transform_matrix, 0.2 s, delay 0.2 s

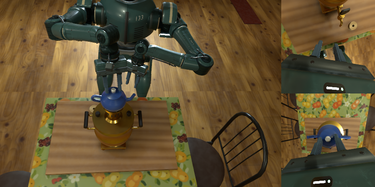R 567 -24 433, 33 12 -94, 33 -95 0, 39. L 340 50 203, 31 -15 -94, -40 -91 1, 38. Base. Camera 1141 31 1152, -61 5 -79, -3 100 9
right matrix: 0.884 0.326 0.334 0.567 0.304 -0.945 0.118 -0.024 0.354 -0.003 -0.935 0.433; gripper: 0.039
left matrix: 0.861 -0.405 0.307 0.340 -0.376 -0.914 -0.149 0.050 0.342 0.013 -0.940 0.203; gripper: 0.038
base: 0.000 0.000 0.000

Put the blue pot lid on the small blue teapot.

right matrix: 0.884 0.327 0.334 0.564 0.305 -0.945 0.119 -0.025 0.354 -0.003 -0.935 0.443; gripper: 0.097
left matrix: 0.861 -0.405 0.308 0.340 -0.376 -0.914 -0.149 0.050 0.342 0.013 -0.940 0.203
